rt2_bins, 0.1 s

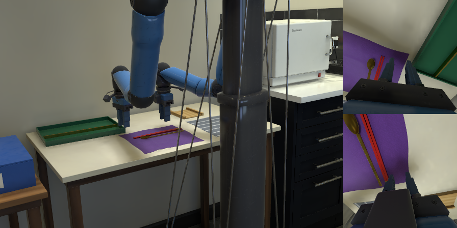R 466 -147 55, 2 -3 -100, 98 -21 3, 32. L 513 52 60, 0 0 -100, 100 -3 0, 32. Base. Camera -956 1025 568, 73 -63 -26, -66 -75 -4

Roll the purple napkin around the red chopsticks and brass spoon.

0 130 124 123 131 130 128 169 128 123 122 128 127 117 169 128 128 128
